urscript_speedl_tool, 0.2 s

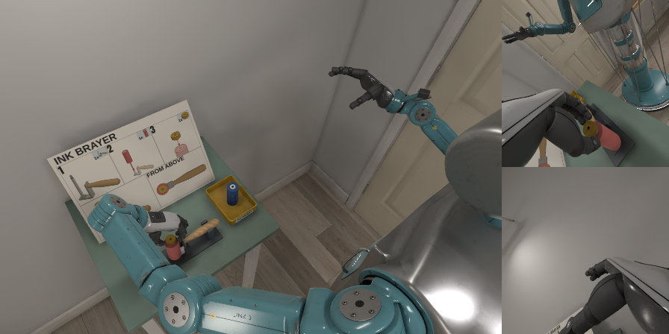R 279 558 695, -94 -4 -33, -32 -19 93, 96, tips 15 -12 123, 21 106 124, 4 106 125. L -173 852 389, 0 100 0, -89 0 -46, 34, tips 16 -23 124, 24 -71 125, 6 -72 126. Base. Camera 976, 5 80 60, 100 -6 0

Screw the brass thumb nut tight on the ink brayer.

speedl(in_tool([0.000, 0.000, 0.000, 0.00, 0.00, 0.00]), a=5) # right
rq_move(0) # right
set_thumb([0.000, 0.000, 0.000]) # right
set_index([0.000, 0.000, 0.000]) # right
set_middle([0.000, 0.000, 0.000]) # right
speedl(in_tool([-0.001, -0.001, 0.005, -0.02, -0.04, -0.49]), a=5) # left
rq_move(163) # left
set_thumb([0.000, 0.000, 0.000]) # left
set_index([0.000, 0.000, 0.000]) # left
set_middle([0.000, 0.000, 0.000]) # left
set_base([0.000, 0.000, 0.00])
